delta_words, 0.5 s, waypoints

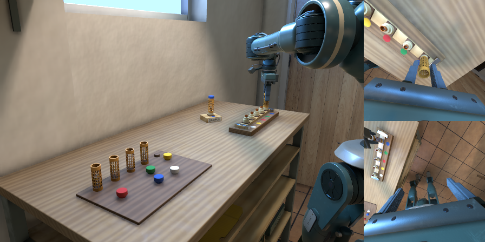R 661 16 1158, 0 100 0, 100 0 9, 110. L 409 292 1345, 1 100 0, 9 0 100, 31. Base. Camera 392, 0 29 96, 100 0 0

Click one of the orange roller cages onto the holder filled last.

R right 0 L up 37 B500500500
